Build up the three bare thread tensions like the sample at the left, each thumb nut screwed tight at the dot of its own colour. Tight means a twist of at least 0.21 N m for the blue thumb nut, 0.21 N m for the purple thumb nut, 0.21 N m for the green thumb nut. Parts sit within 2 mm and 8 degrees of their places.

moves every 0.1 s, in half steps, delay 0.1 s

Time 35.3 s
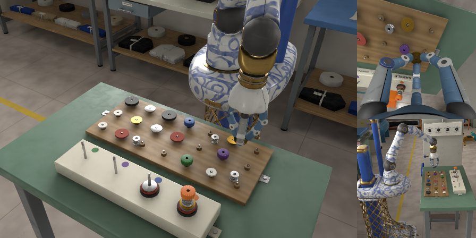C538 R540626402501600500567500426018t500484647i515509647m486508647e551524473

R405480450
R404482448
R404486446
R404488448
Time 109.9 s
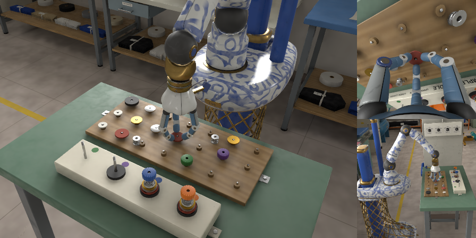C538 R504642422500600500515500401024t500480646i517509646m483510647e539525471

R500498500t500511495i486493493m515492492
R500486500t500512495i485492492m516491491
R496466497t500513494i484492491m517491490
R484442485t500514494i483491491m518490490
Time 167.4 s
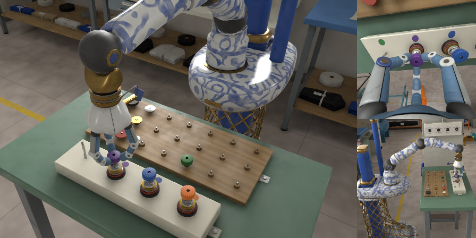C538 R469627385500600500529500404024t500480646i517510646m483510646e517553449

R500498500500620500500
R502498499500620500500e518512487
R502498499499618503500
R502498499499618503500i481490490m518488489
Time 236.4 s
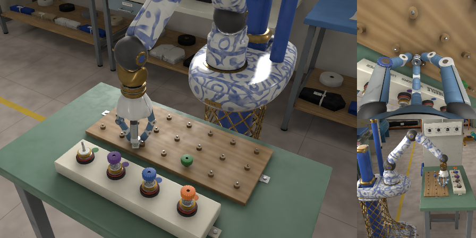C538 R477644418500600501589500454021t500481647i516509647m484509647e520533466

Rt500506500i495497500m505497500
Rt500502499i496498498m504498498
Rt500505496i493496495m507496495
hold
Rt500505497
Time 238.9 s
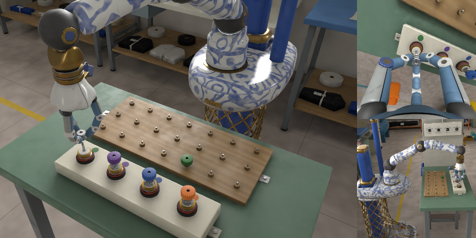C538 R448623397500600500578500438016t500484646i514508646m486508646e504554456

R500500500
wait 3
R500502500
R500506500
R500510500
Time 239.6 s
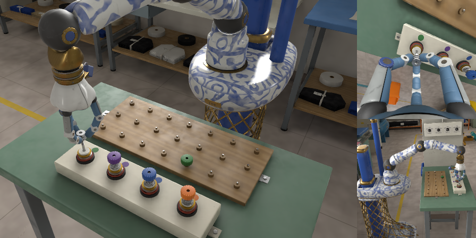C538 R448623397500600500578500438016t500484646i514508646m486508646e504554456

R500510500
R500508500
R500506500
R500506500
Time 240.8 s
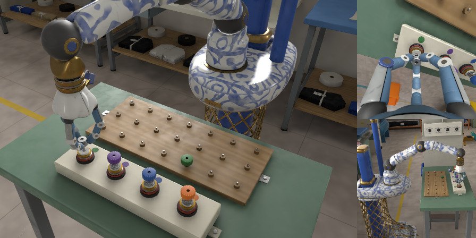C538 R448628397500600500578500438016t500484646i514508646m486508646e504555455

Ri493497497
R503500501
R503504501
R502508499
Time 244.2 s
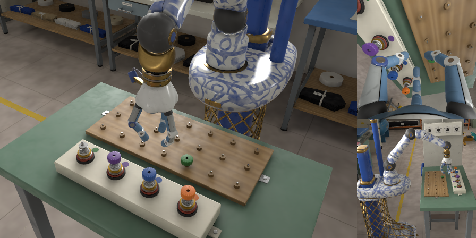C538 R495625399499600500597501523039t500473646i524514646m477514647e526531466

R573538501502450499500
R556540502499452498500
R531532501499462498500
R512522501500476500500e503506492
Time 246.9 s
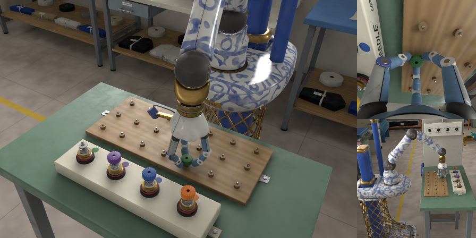C538 R510643399500600500578500563027t500478647i519511647m482510647e529533462

hold
Rm506497497
hold
hold
R500484500
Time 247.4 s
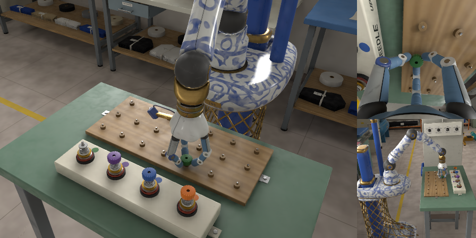C538 R510643399500600500578500563026t500478646i518510646m483510646e529533462

R498464501
R485438501
R464420499
R436426500502498499500
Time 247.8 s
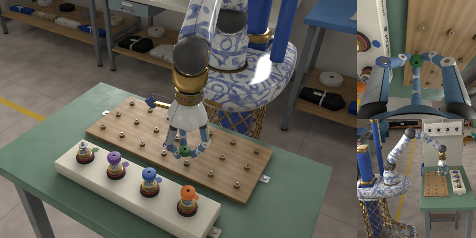C538 R508633399500600499578501563026t500479646i518510646m483510646e529530466

R413442499502496499500
R399460497
R393474498500498500500
R391484499500496500500e456532481
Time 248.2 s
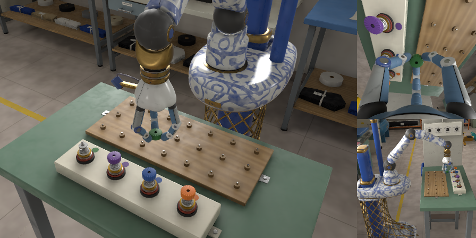C538 R489622398500600500577500564026t500479646i518510646m483510646e523531468

R390492497
R390496497501498502500
R391502499501496502500
R402508498
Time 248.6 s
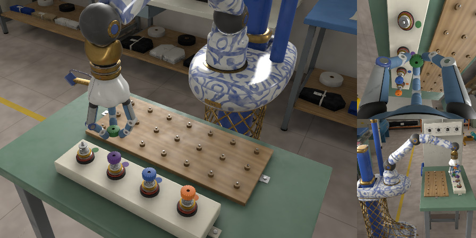C538 R464620397500600501575499566026t500479646i518510646m483510646e511540463

R417512497498498501500
R445516497498498501500
R471516500
R489510501
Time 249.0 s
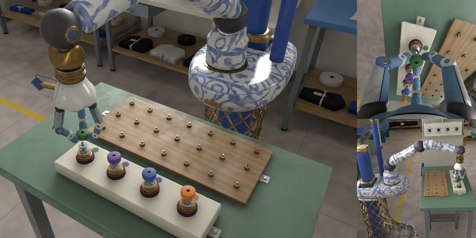C538 R449623397501600500574499568026t500479646i518510646m483510646e500552460

hold
Ri495496497m505497498
hold
hold
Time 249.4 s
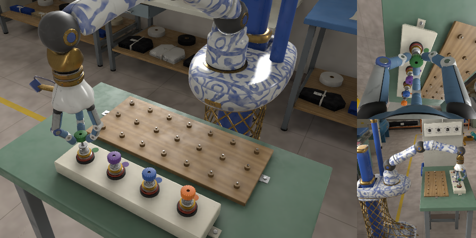C538 R448624397500600500574500568026t500478646i518510646m482510646e499554459

hold
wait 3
R500502500
R500506500
R502508499
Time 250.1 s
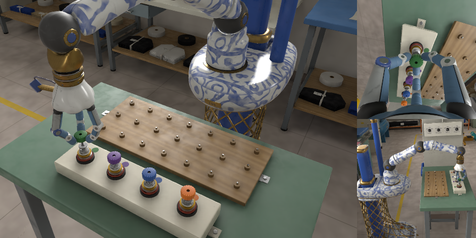C538 R448624397500600500574500568026t500478646i518510646m482510646e499553459

R502508499
R500508500
R498506501
R500506500
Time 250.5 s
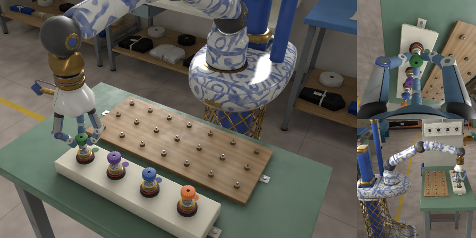C538 R448626397500600500574500568026t500478646i518510646m482510646e499554459

R500506500
R500506500
R500506500
R500506500
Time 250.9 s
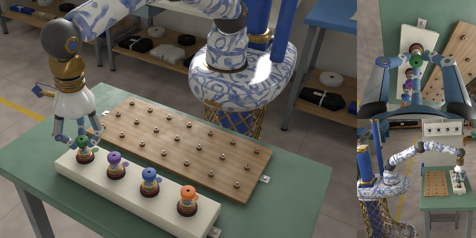C538 R448628397500600500574500568026t500478646i518510646m482510646e499554459

hold
hold
R500502500500548500500t500508497i490495496m509494496
R500502500500598500500t500513494i484491492m516490491
R502502499500618500500t500514493i482490491m517489490
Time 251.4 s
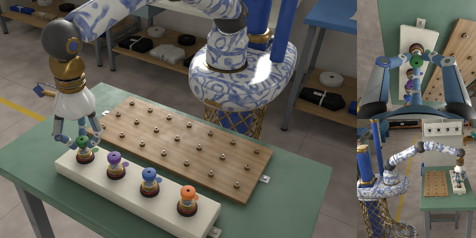C538 R448628397500600500582500557026t500479646i518510646m483510646e499554459

R502502499500620500500
R500500500500618500500
R500500500499618503500
R500500500499620503500e519502484
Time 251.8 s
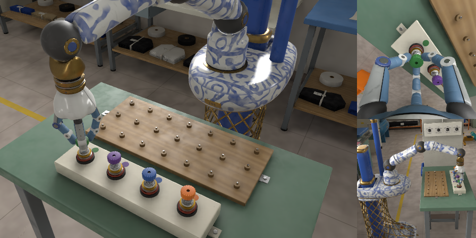C538 R448628397500600500596500471024t500479646i518510645m483509646e502555457

R502500499500620500500
R500500500500618500500
R500500500498618501500
R500500500498618501500
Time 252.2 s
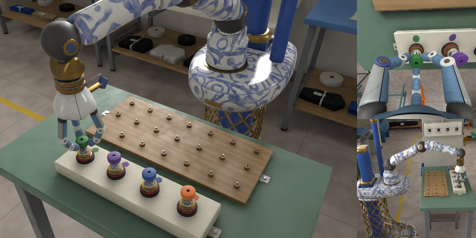C538 R448628396500600500537500407024t500479646i517509645m483509646e505556454

R500500500498618501500
R500500500500618500500
R500500500500618500500
R500500500498618501500e516508486
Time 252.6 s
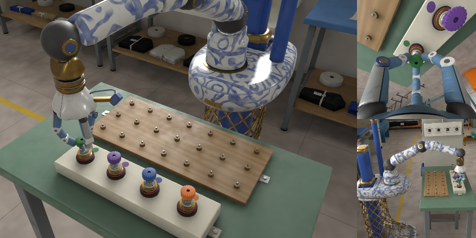C538 R448628397500600500450500413024t500479645i517510645m483509646e507557452

R502500499499618503500
R502500499501618502500
R500500500498618501500
R500500500498618501500
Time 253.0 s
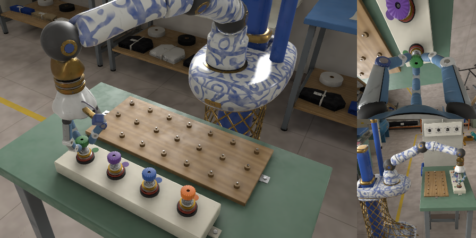C538 R448628397500600500401500485024t500479645i517510645m483509646e509559449

R502500499498618501500
R502500499499620503500
R502500499501620502500
R502500499500618500500e510514489
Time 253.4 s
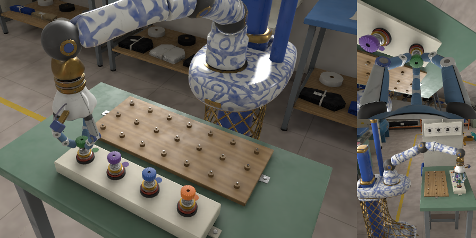C538 R448628397500600500427500568024t500480645i517510646m483509646e511560448

R502498499498618501500
R503500501498618501500
R502500499498614501500t500510496i487492493m513491493
R502498499500590500500t500504499i495497498m504497498
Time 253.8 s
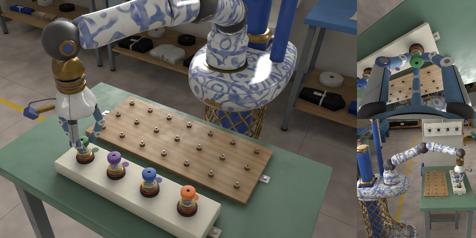C538 R448628397500600500507500600024t500480645i518510646m483510646e513562445

R502498499500554500500t500499500i500501500m499500500
R500500500500482500500i500501500m498501500
R501500502502416499500t500499500i500501500m498501500e499498503
R498500501502388499500t500498500i501501500m498501500
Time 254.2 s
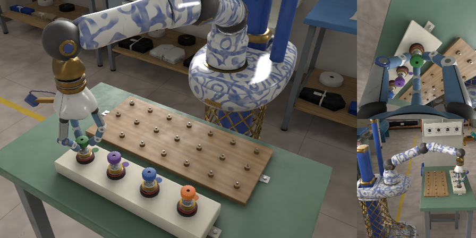C538 R448628397500600500540500592028t500478646i520511646m482510646e513563445

R498500501500382500500t500497499i502500499m498501500
R498498501500380500500t500499499i502500499m498501500
R500498500502380499500m498501500
R499500498502382499500t500499501i502501500m497502500
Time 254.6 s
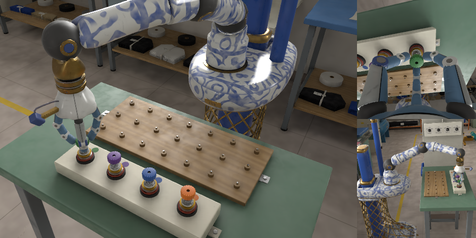C538 R448628397500600500455500589032t500475645i521512646m480512646e512561447

R498500501501382497500t500498501i501501501e490498507
R500498500501382497500t500498501i501501501
R500498500500382500500
R500498500500382500500
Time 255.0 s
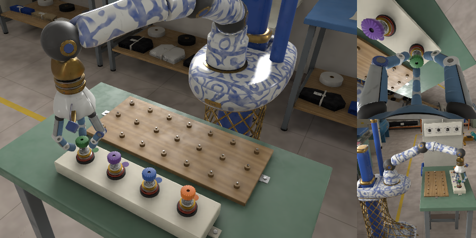C538 R448628397500600500402500521037t500474646i523513646m477513646e510560448

R502496499502382499500
R500498500502382499500
R500498500502382499500
R500496500502382499500
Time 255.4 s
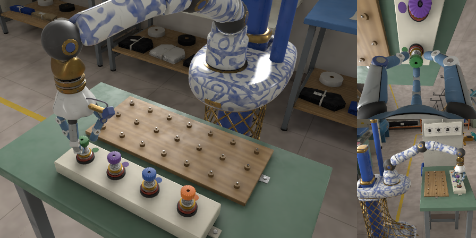C538 R448628396500600500423500436037t500474646i523513647m477514646e508557451

R500498500501382497500e490498507
R498498501501382497500
R498498501500382500500
R500498500500382500500
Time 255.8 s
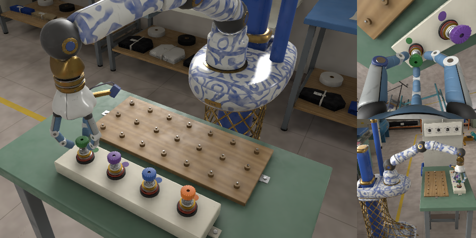C538 R448627396500600500502500400037t500474646i523513647m477514646e506556453

R501498502502382499500
R500500500502382499500
R500500500502382499500
R500500500500382500500
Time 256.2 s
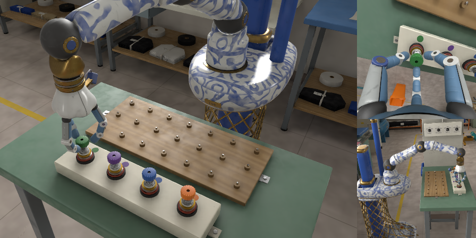C538 R448627396500600500579500439037t500474646i523513647m477514646e503555456

R500500500500386500500t500502500i498499500m501499500e494496507
R501498502500412500500t500504500i496498500m503498500
R502498499500442500500i496498500
R500498500500470500500t500504500i496498500m503498500
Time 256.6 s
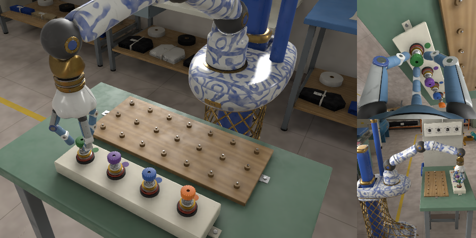C538 R448627397500600500599500515034t500476646i522512647m478513646e501554457

Rt500504500i496498500m503498500
R500500500t500502501i500499500m503498501
Rt500499500m503498500
R500500500500510500500t500502499i498498499m501499499
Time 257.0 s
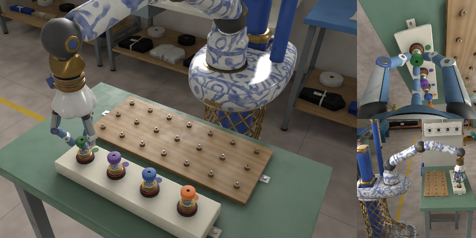C538 R448627397500600500596500528028t500479647i519511647m481511647e501554458

R500500500500550500500t500508497i490494496m507496496
R500500500500594500500t500512495i484491492m512493493
R500500500500614500500t500512495i484492492m513491493
R500500500498618501500t500513494i483491491m514490492
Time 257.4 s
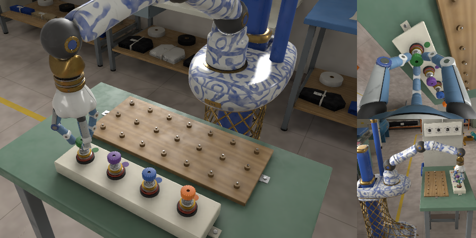C538 R448627397500600500600500491025t500480646i518510647m483511646e502555457

R500498500498618501500t500514493i481490490m516489491
R502498499500618500500t500515493i480490490
R502498499500618500500e515508484
R502498499498618501500
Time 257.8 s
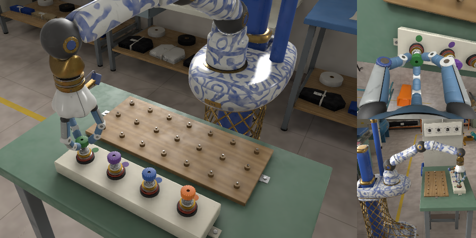C538 R448627397500600500555500417024t500480646i517510646m483510646e504555455

R502498499498620501500
R500498500498620501500
R500498500500618500500
R500498500500618500500
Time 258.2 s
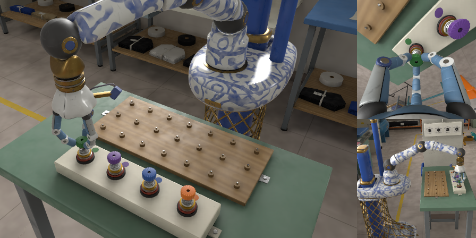C538 R448627397500600500469500405024t500480646i517510646m482510646e507556452

R502498499499618503500
R502498499499618503500
R502498499498618501500i482490490m518489490e514510487
R502498499498618501500
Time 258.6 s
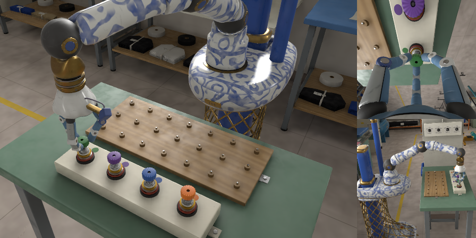C538 R448627397500600500406500465024t500480646i516511646m482510646e509558450

R502498499498618501500
R502498499500618500500
R502498499500618500500
R502498499499620503500
